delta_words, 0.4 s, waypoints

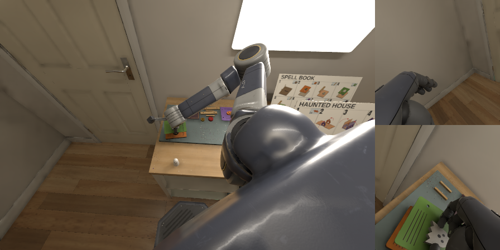R -67 559 425, 1 100 -1, -8 1 100, 16, tips 15 23 107, 18 63 108, 6 45 63, -10 43 55, -22 42 51. L -478 329 -125, -14 93 34, 91 25 -32, 96, tips 15 12 123, 21 -106 124, 4 -106 125, -13 -107 122, -28 -104 102. Base. Head -41 52. Camera 628, 0 79 62, 100 0 0

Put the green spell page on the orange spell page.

R down 3 cw 1 close 15t499503498i502491495m500500501r500500500l500500500 L right 0 tipaway 0 B500500500 E500500
